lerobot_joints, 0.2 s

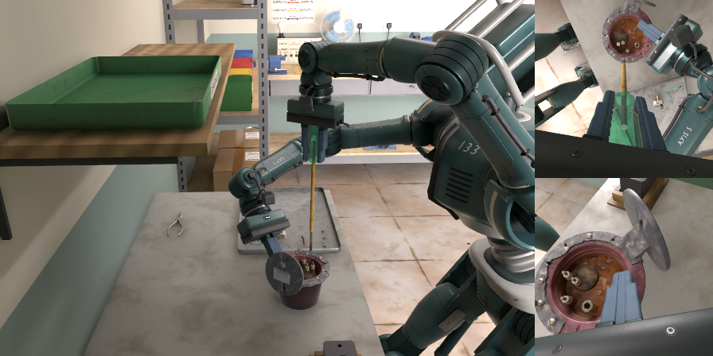R joints 81 15 -91 61 -50 74 -92, 495 39 100, -37 62 -69, 80 59 10, 0. L joints 141 3 -119 78 -35 84 114, 419 -22 336, 0 0 -100, 83 -56 0, 23. Torso joints 351. Base. Camera 568 956 703, -5 -92 -39, -100 5 -1
{"right_j1.pos": 81.3, "right_j2.pos": 15.1, "right_j3.pos": -90.6, "right_j4.pos": 60.6, "right_j5.pos": -49.6, "right_j6.pos": 74.4, "right_j7.pos": -92.0, "right_grip.pos": 0, "left_j1.pos": 141.0, "left_j2.pos": 2.6, "left_j3.pos": -119.4, "left_j4.pos": 78.3, "left_j5.pos": -34.8, "left_j6.pos": 83.6, "left_j7.pos": 113.9, "left_grip.pos": 21, "t1.pos": 351.0, "forward.pos": 0.0, "left.pos": 0.0, "turn_left.pos": 0.0}

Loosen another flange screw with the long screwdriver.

{"right_j1.pos": 81.2, "right_j2.pos": 15.0, "right_j3.pos": -91.0, "right_j4.pos": 60.5, "right_j5.pos": -50.0, "right_j6.pos": 74.3, "right_j7.pos": -91.8, "right_grip.pos": 0, "left_j1.pos": 137.3, "left_j2.pos": 4.6, "left_j3.pos": -113.7, "left_j4.pos": 77.9, "left_j5.pos": -39.8, "left_j6.pos": 86.9, "left_j7.pos": 92.1, "left_grip.pos": 0, "t1.pos": 350.6, "forward.pos": 0.0, "left.pos": 0.0, "turn_left.pos": 0.0}
